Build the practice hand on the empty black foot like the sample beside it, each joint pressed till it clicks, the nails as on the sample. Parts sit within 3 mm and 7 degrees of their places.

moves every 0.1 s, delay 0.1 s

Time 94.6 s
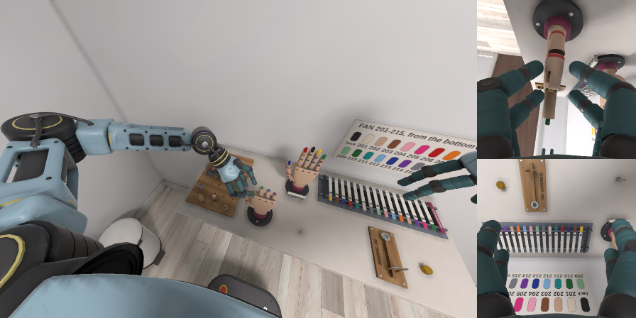C549 R608571290500600500406500533112t519434631i519566631m481566631r481434631e625538219 L509612321558579479525508597025t519520631i519479631m481478631r481522631e406550310

L501488498
L501481498
L501479498
L500483499
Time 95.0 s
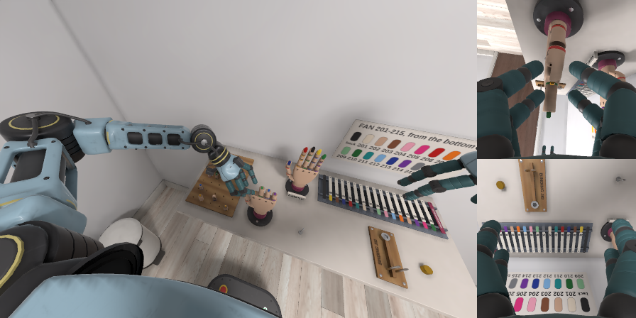C549 R608571290500600500406500533112t519434631i519566631m481566631r481434631e625538219 L509607320558578479525508597025t519520631i519479631m481479631r481522631e405549310

hold
hold
Lt500496500i500505500m500504500r500496500
hold
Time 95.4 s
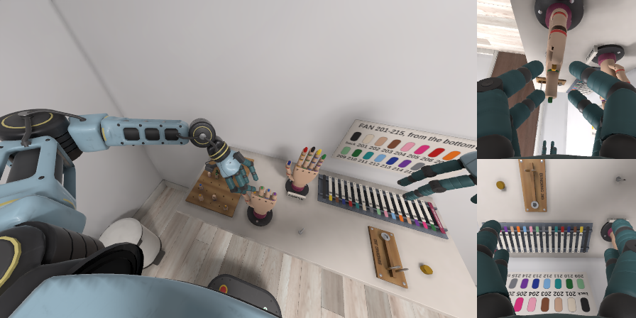C549 R608571290500600500406500533112t519434631i519566631m481566631r481434631e625538219 L509605320558578479525508597025t519520631i519479631m481479631r481521631e405548309

Lt500496500i500505500m500504500
Lt500496500i500505500m500504500r500496500
Lt500496500i500505500m500504500
Lt500496500i500505500m500504500r500496500
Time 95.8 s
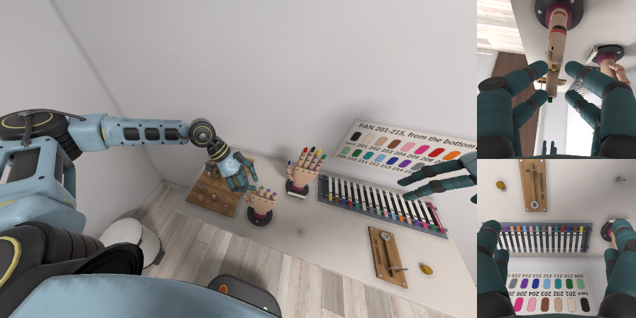C549 R608571290500600500406500533112t519434631i519566631m481566631r481434631e625538219 L509605320558578479525508597012t519514631i519486631m481484631r481516630e405548309

Lt500496500i500505500m500504500r500496500
Lt500496500i500505500m500504500
Lt500496500i500505500m500504500r500496500
Lt500496500i500505500m500504500
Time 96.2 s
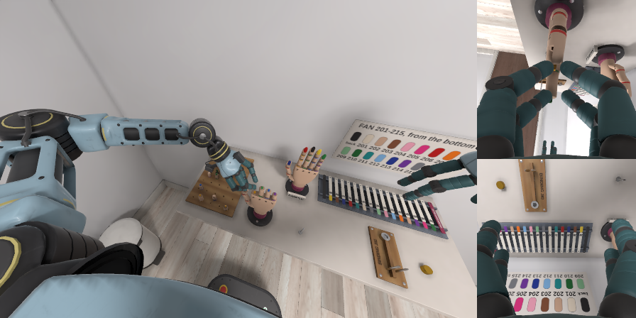C549 R608571290500600500406500533112t519434631i519566631m481566631r481434631e625538219 L509605320558578479525508597002t519509631i519491631m481489631r481512630e405548309

Lt500496500i500505500m500504500r500496500
Lt500496500m500504500
Lm500504500r500496500
L500502499t500497500m500504501r500496501
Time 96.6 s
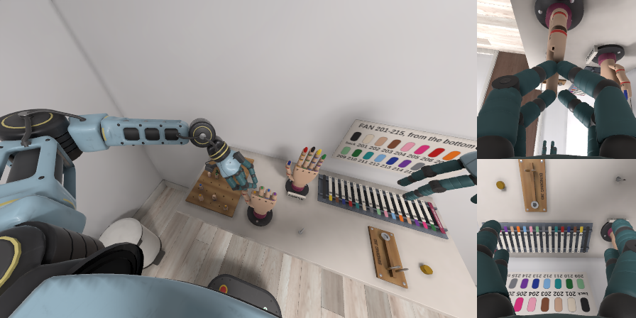C549 R608571290500600500406500533112t519434631i519566631m481566631r481434631e625538219 L509605320558578479525508597000t519507631i519493632m481493631r481509631e405548310

L500505499m500503500
L499507499t500493497i500511495m500508496r500492497
L499509499
L499511499t500492497i500512495m500509496r500492496
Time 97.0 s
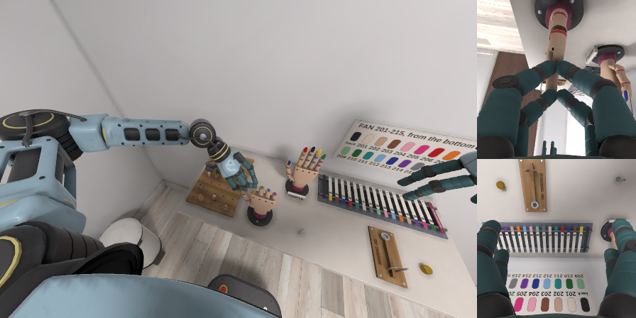C549 R608571290500600500406500533112t519434631i519566631m481566631r481434631e625538219 L509606321558578479525507597000t518506632i519493632m481495631r481507631e405548310

L499513499
L499512500500500500500
L499512500
hold
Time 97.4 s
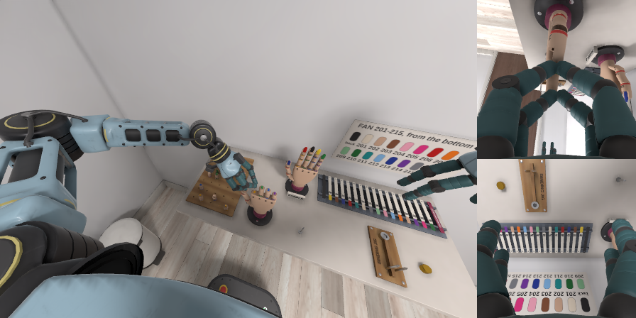C549 R608572291500600500406500533112t519434631i519566631m481566631r481434631e626538220 L509607321558579480525507597000t518506632i519494631m481495631r481507631e405549311

hold
L500513499
L500514499
hold
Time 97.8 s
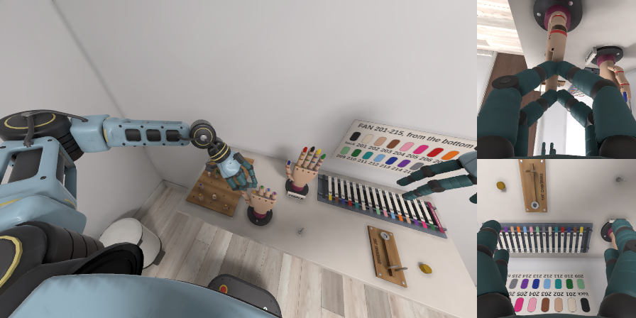C549 R608572291500600500406500533112t519434631i519566631m481566631r481434631e626538220 L509607321558579480524507597000t518506632i519494631m481495631r481507631e406549311

hold
hold
L499511499
L499508499
L500504499
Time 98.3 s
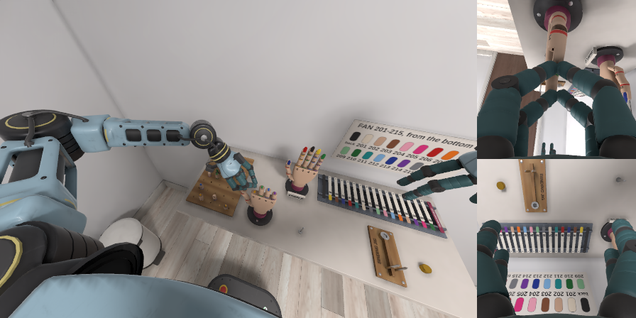C549 R608572291500600500406500533112t519434631i519566631m481566631r481434631e626538220 L509607321558579480524507597000t518506632i519494631m481495631r481507631e405549311

L500500499
L500498499
L500496498i500512495r500491495
Lt500491496i500514494m500510495r500490495
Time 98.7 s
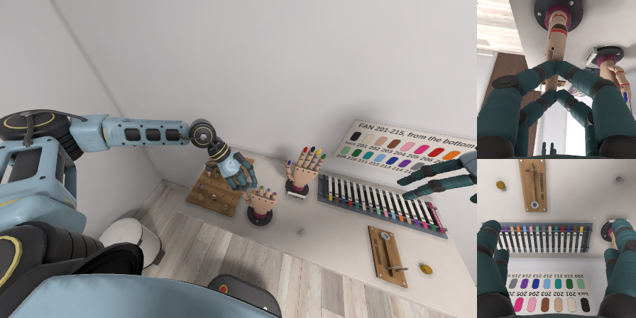C549 R608571291500600500406500533112t519434631i519566631m481566631r481434631e625538219 L509606321558579479525508597000t518506632i519494632m481495631r481507631e405548310

Lt500491495i500515493m500512494r500489494
L499499499t500490495
Lm500512494r500488494
Lt500489495i500517492m500514493r500486494
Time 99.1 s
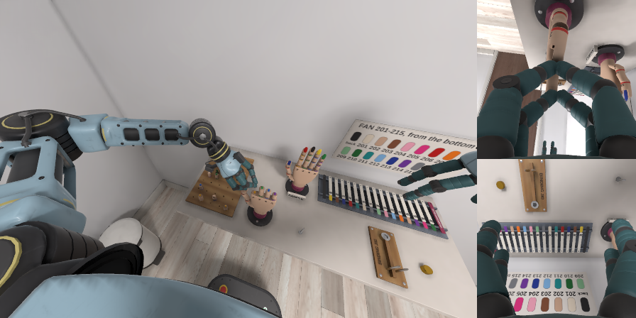C549 R608571290500600500406500533112t519434631i519566631m481566631r481434631e625538219 L509605320558578479525507597000t518505631i519494632m481496631r481506631e405548309

Li500518491m500515492r500485493
Lt500488494i500519490m500517491r500484492
Lr500484491
Lt500494496i500511493m500509494r500491494
Lt500507499i500496498m500495499r500504499
Lt500515500i500486499m500485500r500513500
Lt500514500i500485500m500484501r500514501
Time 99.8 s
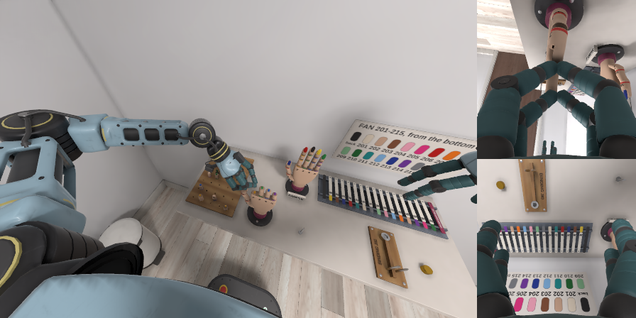C549 R608571290500600500406500533112t519434631i519566631m481566631r481434631e625538219 L509605320558578479525507597011t518515631i519488630m481488630r481513630e405548309

Li500488501m500488501
Lt500504500
hold
L499500499501501500500
L498503498505506500500
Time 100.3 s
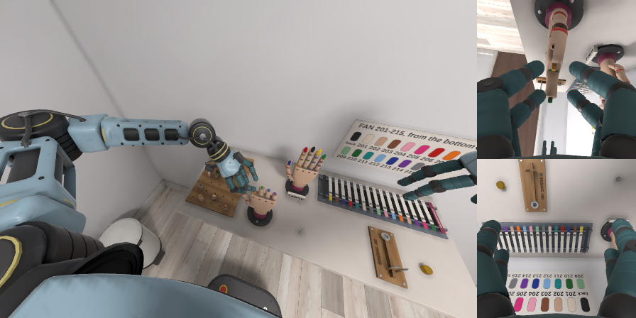C549 R608571290500600500406500533112t519434631i519566631m481566631r481434631e625538219 L509605320558578479525507597025t518521631i519479631m481479631r481521631e405548309

L497507496509512501500
L497511496511514501500
L498513496509512501500
L499513497506507500500
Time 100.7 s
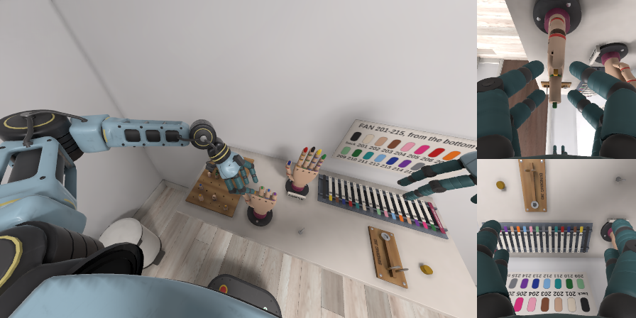C549 R608571290500600500406500533112t519434631i519566631m481566631r481434631e625538219 L508608320555581480536499593025t518521631i519479631m481479631r481521631e406549310

L499512498
L499509499501501500500
hold
L499503499
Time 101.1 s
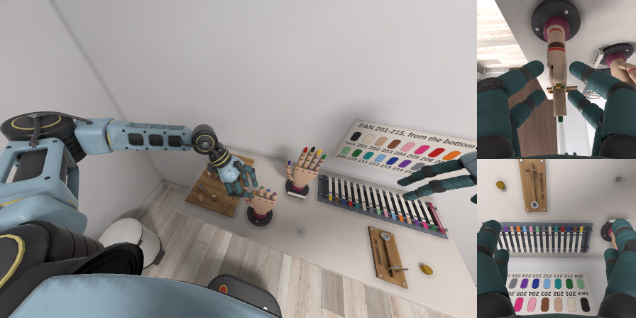C549 R608571290500600500406500533112t519434631i519566631m481566631r481434631e625538219 L508612319554581480540496591025t518521631i519479631m481479631r481521631e406550310

hold
Lt500496500i500505500m500505500r500495500
hold
Lt500496500i500505500m500505500r500495500
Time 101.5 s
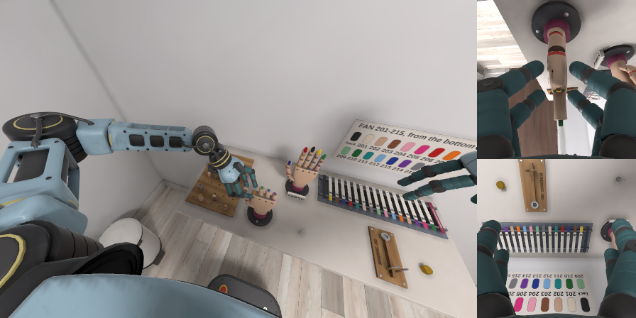C549 R608571290500600500406500533112t519434631i519566631m481566631r481434631e625538219 L508612319554582480540496591022t518519631i519481631m481481631r481519631e406550310

Lt500496500i500505500m500505500r500495500
Lt500496500i500505500m500505500r500495500
Lt500501500i500502500m500505500r500495500
Lt500501500i500500499m500505500r500495500
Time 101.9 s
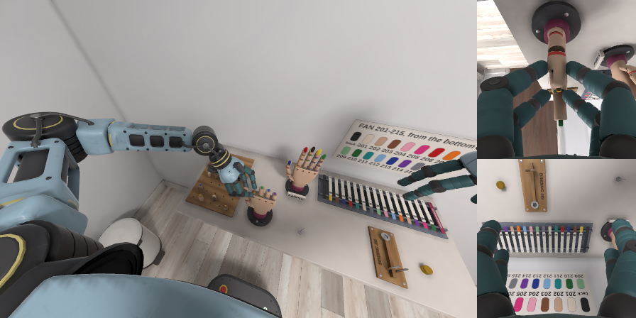C549 R608571290500600500406500533112t519434631i519566631m481566631r481434631e625538219 L508612319554582480540496591014t518516631i519485632m481487631r481513631e406550310

Lm500505500r500495500
Lm500505500r500495500
Lm500505500r500495500
Lt500499500i500501500m500501500r500499500
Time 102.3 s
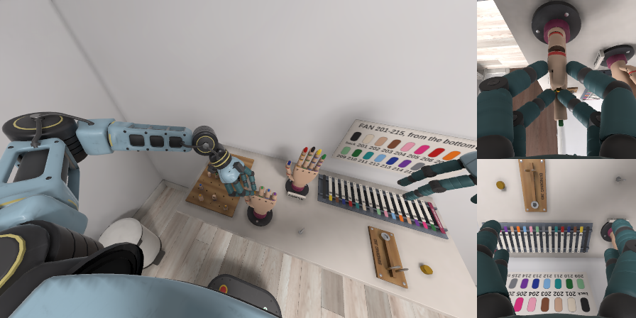C549 R608571290500600500406500533112t519434631i519566631m481566631r481434631e625538219 L508612319554582480540496591016t518517631i519484631m481492631r481508631e406550310

Lt500488495i500518493m500516491r500484491
Lt500479490i500530484m500528481r500472481
Lt500484492i500525487m500523485r500477485
Lt500484493i500525487m500523485r500477485
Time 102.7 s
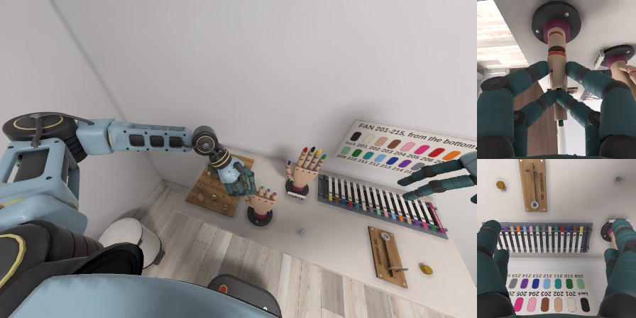C549 R608571290500600500406500533112t519434631i519566631m481566631r481434631e625538219 L508612319554582480540496591011t518514630i519487630m481495630r481505630e406550310

hold
hold
L498499500498501497500t500481491i500531481m500529480r500472480
L497499501495501494500t500480490i500532480m500530479r500470479
L496498502492501492500
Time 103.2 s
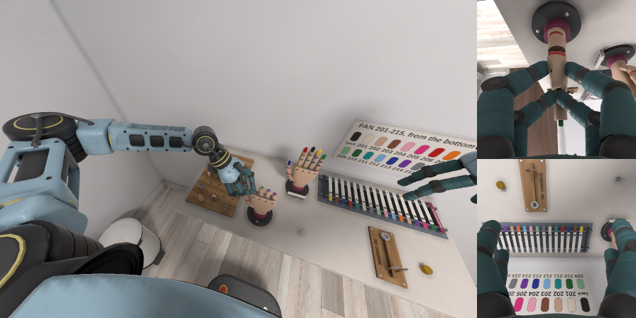C549 R608571290500600500406500533112t519434631i519566631m481566631r481434631e625538219 L508612319556580478541497591010t518514630i519487630m481495630r481505630e405551310

L496498503491501491500t501479490i500533479m500530478r500470478
L496498503490501490500t501478489i500534478m500531477r500469477
L496499503490501490500i500535477m500532476r500468476
L496499502492501491500t500476487i500537474m500534472r500466473
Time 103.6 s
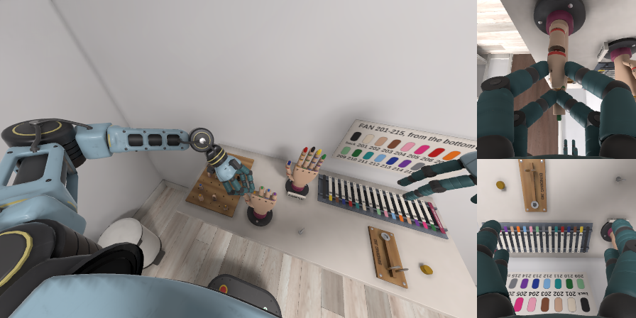C549 R608571290500600500406500533112t519434631i519566631m481566631r481434631e625538219 L507612320563572470542502591010t519513630i519487630m481495630r481505630e404554308

L497499502494501493500t500474485i500539471m500536469r500464470
Lt500473484i500541468m500538466r500462467
L499499500498500498500t500471482i500543464m500540463r500460463
L499499500m500540462r500460462
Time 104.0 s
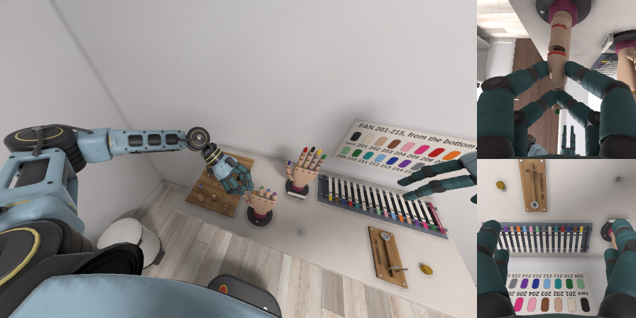C549 R608571290500600500406500533112t519434631i519566631m481566631r481434631e625538219 L507611321568564464543505590010t519513629i519487630m481496630r481505630e403556308

Lt500470481i500544462m500541461r500459461
Li500545461m500541460r500459460
Lt499468479i500546457m500542456r500457456
L499500499t499467478i500547455m500543454r500457454
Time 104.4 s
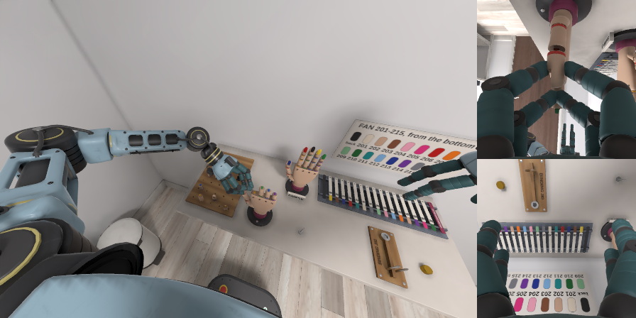C549 R608571290500600500406500533112t519434631i519566631m481566631r481434631e625538219 L507611321568564464543505590009t519513629i519487630m481496630r481505630e403556308

L499502499
L499503499
L500505499
L500506499
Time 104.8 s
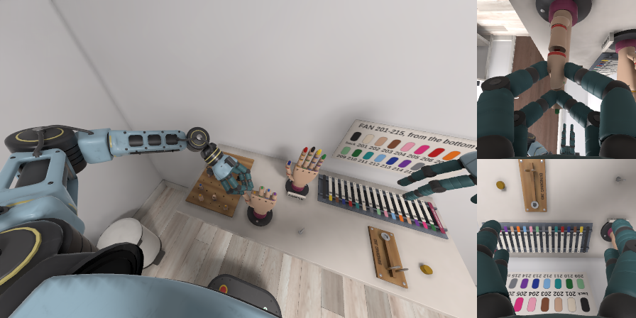C549 R608571290500600500406500533112t519434631i519566631m481566631r481434631e626538219 L507612321568564464543505590009t517512629i519487630m481496630r481505630e403556308

L500508499t501468479
L501508499
L501509498
L501509498t501468478i500547456
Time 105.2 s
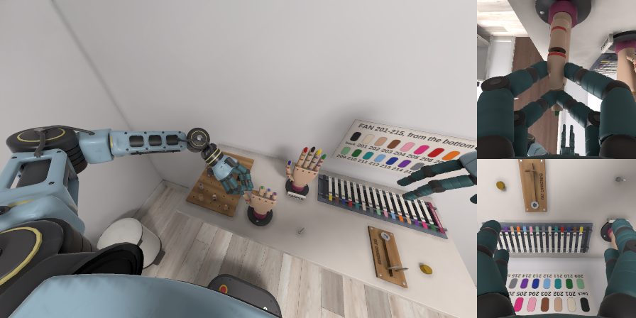C549 R608571291500600500406500533112t519434631i519566631m481566631r481434631e626538220 L507612321568564465543505590009t518512629i519487630m481496630r481505630e404556308

hold
hold
hold
L502508499496501498500
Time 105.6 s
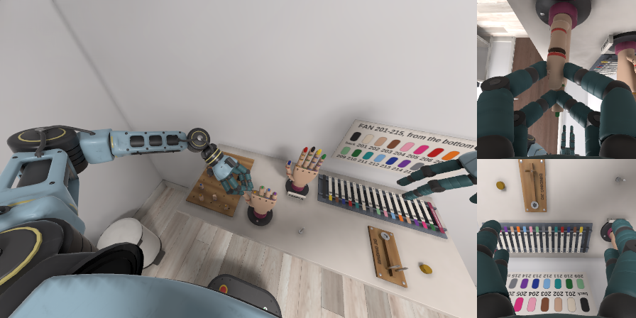C549 R609571291500600500406500533112t519434631i519566631m481566631r481434631e626538220 L507613321568565465543505590009t518511628i519487630m481496630r481505630e404556309

L501508500494501496500
L501508501491500494500
L501508501491500494500
L502509500
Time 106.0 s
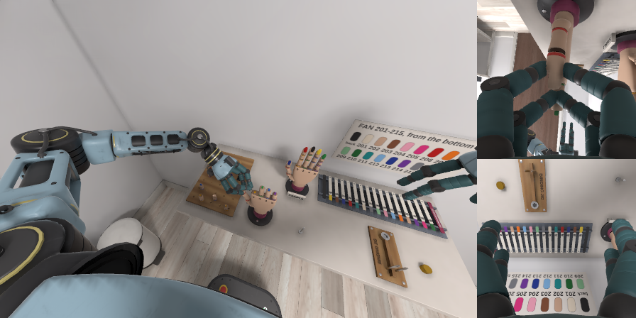C549 R608571291500600500406500533112t519434631i519566631m481566631r481434631e626538220 L507613322570558459544510589009t518511628i519486630m481496630r481505630e405558309

L502508499496500497500
L502508498
hold
hold
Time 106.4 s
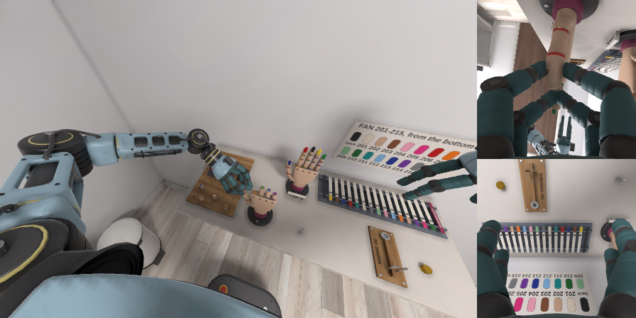C549 R609571291500600500406500533112t519434631i519566631m481566631r481434631e626538220 L507613322571555457544512589009t518511628i519486630m481496630r481505630e405559309

L503505497503500502500
L504503496506500504500e501494502
L505501495508500506500e502491503
L506500494509501506500e501488503
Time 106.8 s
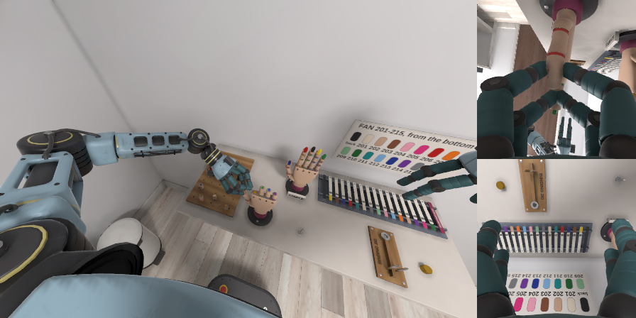C549 R609571291500600500406500533112t519434631i519566631m481566631r481434631e626538220 L507613322570559459544510589009t518511628i519486630m481496630r481505630e405558309

L505499495508501506500
L504498495507501505500
hold
L501499498503500501500
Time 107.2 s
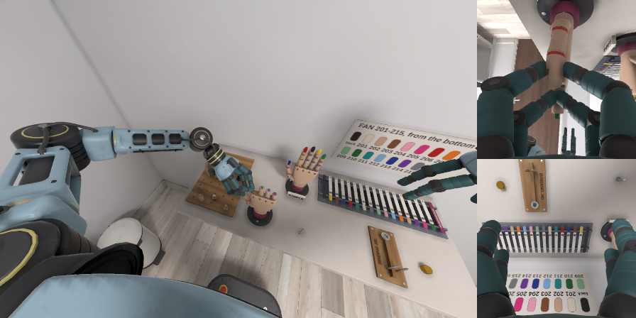C549 R608571290500600500406500533112t519434631i519566631m481566631r481434631e625538219 L508612320565567464544505590009t519511628i519486630m481496630r481505630e405554309

hold
hold
hold
L499499500500504500500
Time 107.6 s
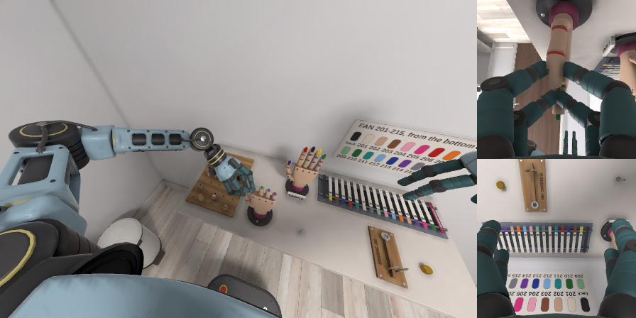C549 R608571290500600500406500533112t519434631i519566631m481566631r481434631e625538219 L508612320565568465544504590009t519511628i519486630m481496630r481505630e405554309

L499499500500508500500
L500499500500508500500
Lt500475485i500541470m500537468r500463468
Lt500491496i500516493m500515492r500485492
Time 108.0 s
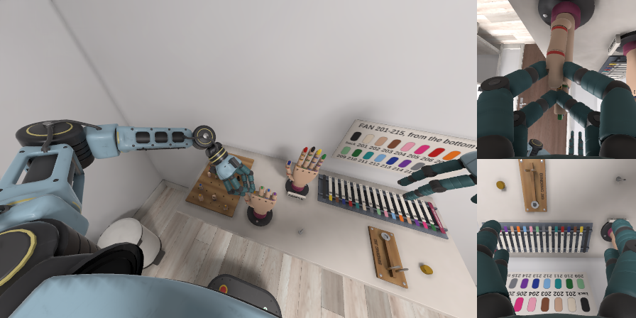C549 R608571290500600500406500533112t519434631i519566631m481566631r481434631e625538219 L508612320562568460551505586009t519511628i519486631m481496630r481505630e407555311

Lt500501500i500499500m500499500r500501500
L499500499t500503500i500497500m500497500r500503500
Lt500505500i500496500m500495500r500505500
Lt499508501i500495499m500488500r500512500
